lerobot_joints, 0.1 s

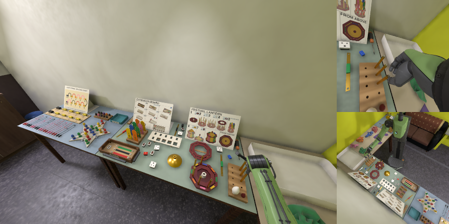R joints 14 30 88 -80 53, 526 -434 941, 0 0 -100, 58 -82 0, 17, tips 15 31 124, 24 63 125, 6 63 125, -10 40 66. Torso joints 837. Base. Camera 137 9 1609, 81 8 -58, 10 -99 0
{"j1.pos": 14.2, "j2.pos": 29.7, "j3.pos": 87.8, "j4.pos": -79.5, "j5.pos": 53.0, "grip.pos": 18, "thumb_x.pos": 14.8, "thumb_y.pos": 30.7, "thumb_z.pos": 124.0, "index_x.pos": 23.7, "index_y.pos": 63.1, "index_z.pos": 124.9, "middle_x.pos": 6.1, "middle_y.pos": 63.0, "middle_z.pos": 124.8, "ring_x.pos": -10.0, "ring_y.pos": 40.0, "ring_z.pos": 65.7, "t1.pos": 836.7, "forward.pos": 0.0, "left.pos": 0.0, "turn_left.pos": 0.0}

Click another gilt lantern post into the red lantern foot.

{"j1.pos": 13.3, "j2.pos": 29.0, "j3.pos": 85.0, "j4.pos": -74.9, "j5.pos": 51.7, "grip.pos": 18, "thumb_x.pos": 14.8, "thumb_y.pos": 30.6, "thumb_z.pos": 124.0, "index_x.pos": 23.6, "index_y.pos": 63.4, "index_z.pos": 124.9, "middle_x.pos": 6.1, "middle_y.pos": 63.1, "middle_z.pos": 124.8, "ring_x.pos": -10.0, "ring_y.pos": 40.0, "ring_z.pos": 65.8, "t1.pos": 836.7, "forward.pos": 0.0, "left.pos": 0.0, "turn_left.pos": 0.0}
